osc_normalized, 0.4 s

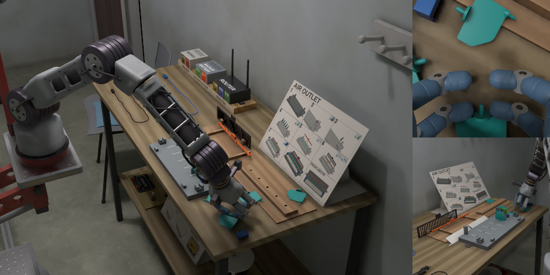R 750 -555 13, 40 13 -91, 48 -87 8, 16, tips 18 -16 130, 18 16 130, -18 16 131, -18 -16 130. Base. Camera 175 -1574 980, 37 77 -52, 90 -44 -1

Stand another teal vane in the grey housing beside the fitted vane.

[0.000, 0.000, 0.000, 0.000, 0.000, 0.000, 0.92, 0.000, 0.037, -0.005, 0.000, -0.030, 0.000, 0.000, -0.038, 0.002, 0.000, 0.037, 0.002, 0.000, 0.000, 0.000]
